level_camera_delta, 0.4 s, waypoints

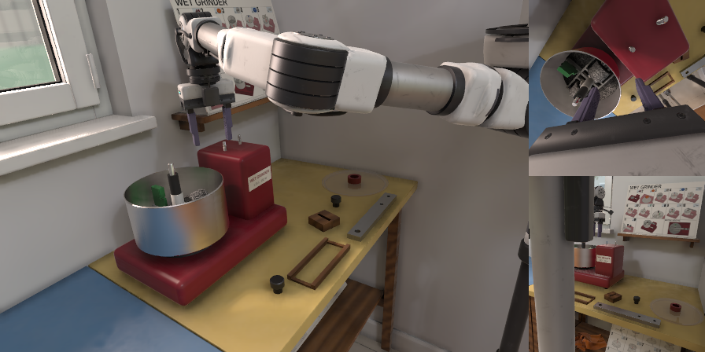R -135 213 769, -1 100 0, 92 1 39, 64. Base. Camera 498, -3 38 92, 100 8 0

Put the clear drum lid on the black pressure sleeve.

R615516596500500499500 B500500500
